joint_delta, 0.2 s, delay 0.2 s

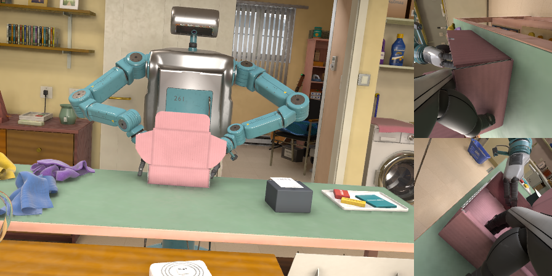R joints 52 43 -66 102 78 -57 -43, 425 -117 18, 5 -1 -100, 3 100 -1, 91, tips 15 -6 125, 21 100 125, 4 100 125. L joints 71 46 -109 118 -14 -34 21, 457 86 34, 77 -2 -64, 3 100 0, 4, tips 16 -38 123, 21 -57 124, 4 -57 124. Torso joints 305. Base. Camera 2008 -30 460, -98 6 -18, 5 100 8

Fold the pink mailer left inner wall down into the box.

R501496498496499498500501t500500500i500500500m499503500 L457495519478444498514496t499489496i500504499m500504498 B500500500
